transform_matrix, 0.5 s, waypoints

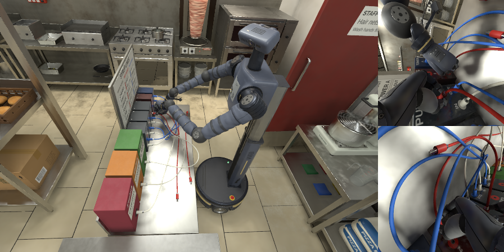R 637 -208 40, 72 -29 -63, -8 86 -50, 2, tips 13 35 124, 16 58 126, 7 45 63, -10 43 56, -22 42 51. L 635 -92 119, 63 8 -78, -13 99 0, 3, tips 15 -34 124, 16 -60 125, 7 -45 63, -10 -43 56, -22 -41 51. Base. Camera 366 924 1002, 1 -72 -70, -100 -7 6
right matrix: -0.689 -0.085 0.719 0.637 -0.410 0.865 -0.291 -0.208 -0.597 -0.495 -0.631 0.040; gripper: 0.002; thumb: 0.013 0.035 0.124; index: 0.016 0.058 0.126; middle: 0.007 0.045 0.063; ring: -0.010 0.043 0.056; little: -0.022 0.042 0.051
left matrix: -0.770 -0.126 0.625 0.635 -0.097 0.992 0.080 -0.092 -0.630 0.001 -0.776 0.119; gripper: 0.003; thumb: 0.015 -0.034 0.124; index: 0.016 -0.060 0.125; middle: 0.007 -0.045 0.063; ring: -0.010 -0.043 0.056; little: -0.022 -0.041 0.051
base: 0.000 0.000 0.000

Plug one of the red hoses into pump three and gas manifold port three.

right matrix: -0.689 -0.085 0.719 0.637 -0.410 0.864 -0.291 -0.208 -0.597 -0.496 -0.631 0.040; gripper: 0.000; thumb: 0.019 0.066 0.110; index: 0.022 0.028 0.110
left matrix: -0.770 -0.127 0.626 0.641 -0.098 0.992 0.080 -0.094 -0.631 0.000 -0.776 0.121; gripper: 0.000; thumb: 0.017 -0.053 0.117; index: 0.018 -0.043 0.119
